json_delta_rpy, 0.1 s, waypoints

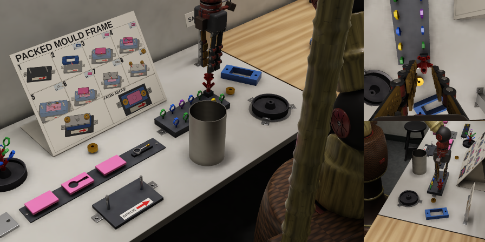R 723 -87 939, 0 0 -100, 97 23 0, 28. Camera -471 653 1739, 71 -38 -59, -48 -88 -1

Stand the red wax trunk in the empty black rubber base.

{"arm": {"position": {"x": -0.6, "y": -0.2, "z": -17.3}, "rotation": {"roll": -0.1, "pitch": 0.1, "yaw": 0.0}, "grip": 0.15}}
